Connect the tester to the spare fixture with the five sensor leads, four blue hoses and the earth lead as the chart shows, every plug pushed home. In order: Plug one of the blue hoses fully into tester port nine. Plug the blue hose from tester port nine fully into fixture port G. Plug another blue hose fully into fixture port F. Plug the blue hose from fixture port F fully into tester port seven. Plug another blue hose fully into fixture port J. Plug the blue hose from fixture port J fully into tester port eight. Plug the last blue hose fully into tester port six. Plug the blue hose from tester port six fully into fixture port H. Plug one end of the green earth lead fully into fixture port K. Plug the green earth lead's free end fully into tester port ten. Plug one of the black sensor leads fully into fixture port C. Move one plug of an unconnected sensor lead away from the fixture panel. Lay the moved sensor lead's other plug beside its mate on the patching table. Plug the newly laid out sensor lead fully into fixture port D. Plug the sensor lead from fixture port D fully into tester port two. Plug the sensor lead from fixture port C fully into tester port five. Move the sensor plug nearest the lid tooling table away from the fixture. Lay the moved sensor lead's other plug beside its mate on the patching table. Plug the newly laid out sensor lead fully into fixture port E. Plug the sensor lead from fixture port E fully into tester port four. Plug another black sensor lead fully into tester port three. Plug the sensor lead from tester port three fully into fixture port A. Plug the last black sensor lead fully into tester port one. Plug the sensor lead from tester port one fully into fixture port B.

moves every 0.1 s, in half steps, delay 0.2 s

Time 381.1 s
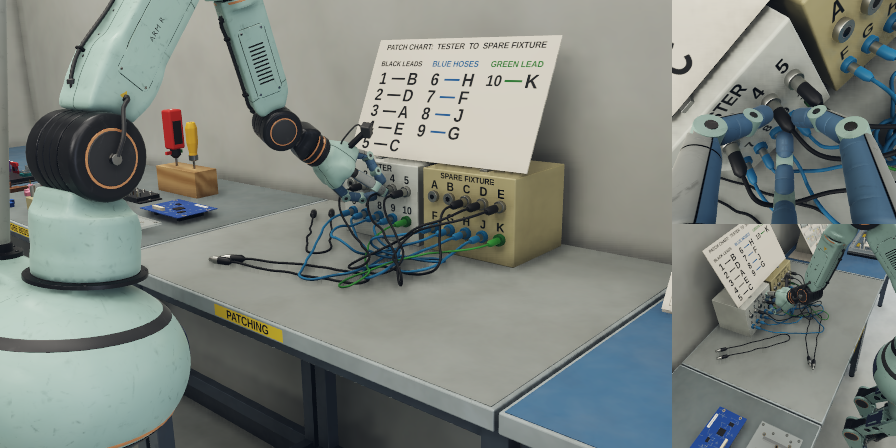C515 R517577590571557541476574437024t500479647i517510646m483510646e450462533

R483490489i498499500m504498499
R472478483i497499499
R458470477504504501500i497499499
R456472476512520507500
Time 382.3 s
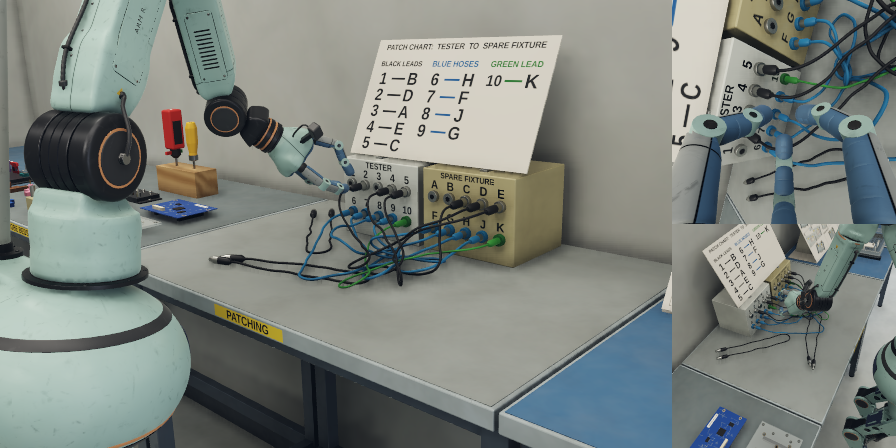C515 R499570580578559521444581481027t500479647i519511647m481511647e437455529

R479502494522548511500
R481502494524548510500
R483502495524548510500
R483504493522548511500
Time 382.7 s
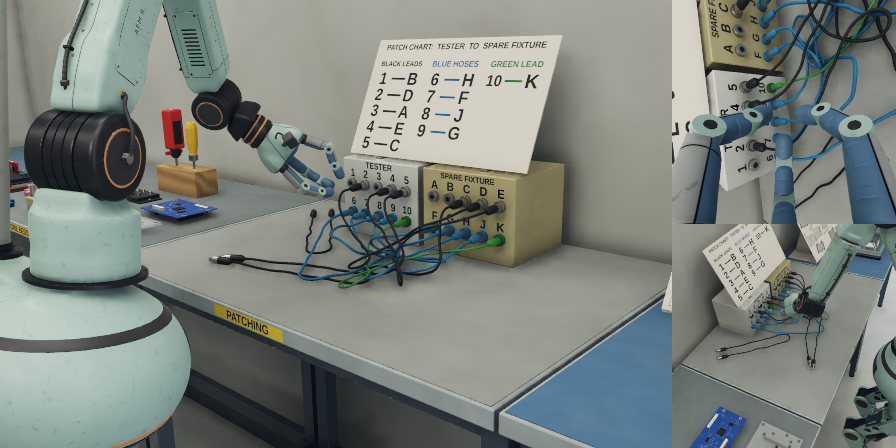C515 R494570578578562504438577517027t500479647i518511647m481511647e434456531

R483504495520548510500
R484502496520548510500
R487504495520548510500
R489504496519548512500
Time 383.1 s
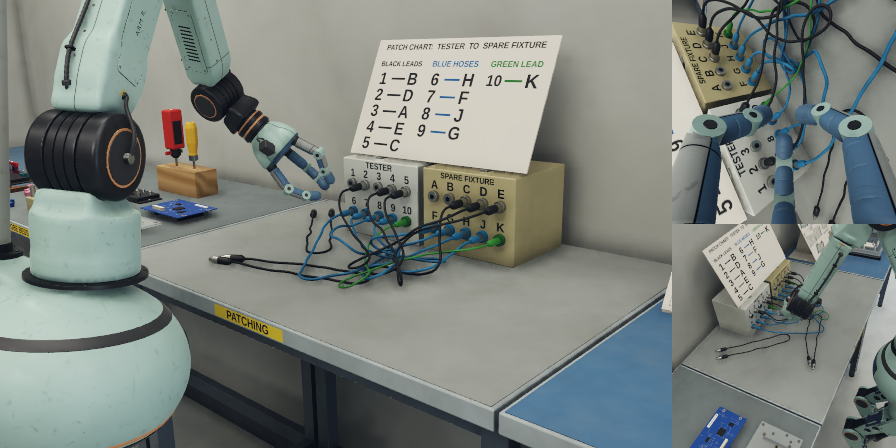C515 R490571576572568488445567551027t500479647i518511647m481511647e434457534

R489504496519550512500
R489504496517550511500
R489504496517548511500
R489504496516548513500
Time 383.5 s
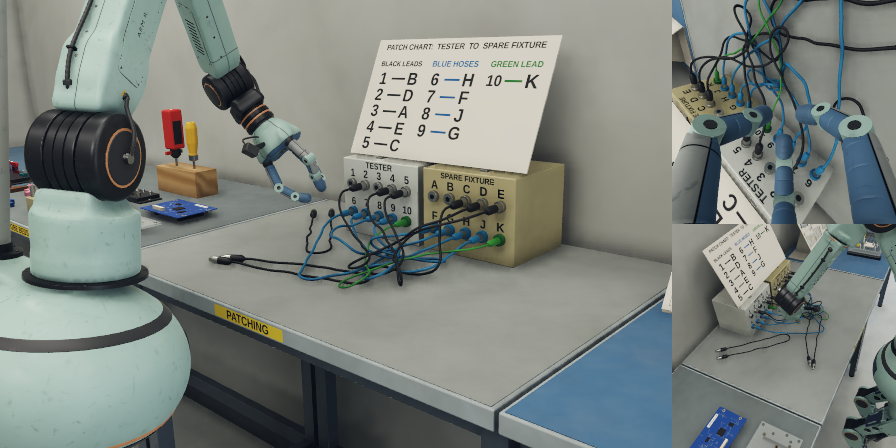C515 R487572574559577474465553577027t500479647i518511647m481511647e435458535

R489504496515550512500
R491504496513550511500
R491506496512550513500
R490506494513550516500
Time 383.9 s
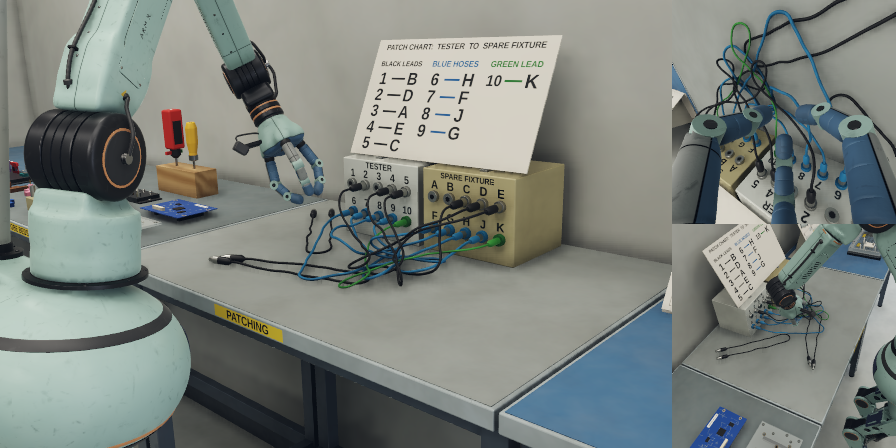C515 R484573573540585465494541591027t500479647i518511647m481511647e438459536

R490504494511550515500
R491504494509550514500
R491508494509548514500
R491508494509550516500
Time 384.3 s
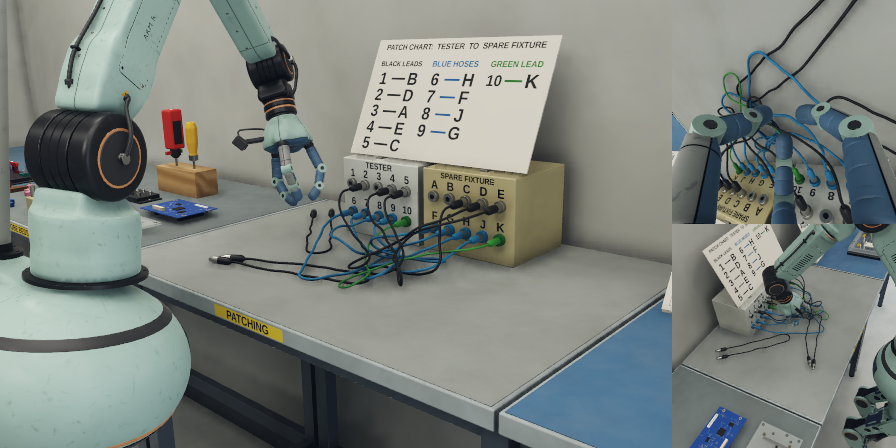C515 R481574572517591462526533591027t500479647i518511647m481511647e442460536

R490508492508550518500
R492508493505550519500
R492508493505550519500
R490510494503550520500
